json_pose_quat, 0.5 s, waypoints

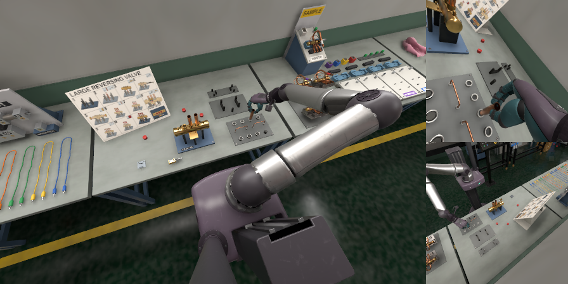R 484 -265 96, 0 1 -100, 82 57 1, 11, tips 15 34 124, 24 59 125, 7 61 125, -10 41 57, -21 41 52. Base. Camera 2 132 823, 44 -14 -89, -30 -95 0
{"arm": {"position": [0.484, -0.265, 0.096], "rotation": [0.000, 0.465, 0.885, 0.003], "gripper": 0.011, "thumb": [0.015, 0.034, 0.124], "index": [0.024, 0.059, 0.125], "middle": [0.007, 0.061, 0.125], "ring": [-0.010, 0.041, 0.057], "little": [-0.021, 0.041, 0.052]}, "base": [0.000, 0.000, 0.000]}

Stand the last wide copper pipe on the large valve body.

{"arm": {"position": [0.517, -0.258, 0.208], "gripper": 0.000, "thumb": [0.016, 0.051, 0.118], "index": [0.022, 0.051, 0.123], "middle": [0.006, 0.051, 0.121], "ring": [-0.010, 0.043, 0.056], "little": [-0.021, 0.042, 0.051]}}
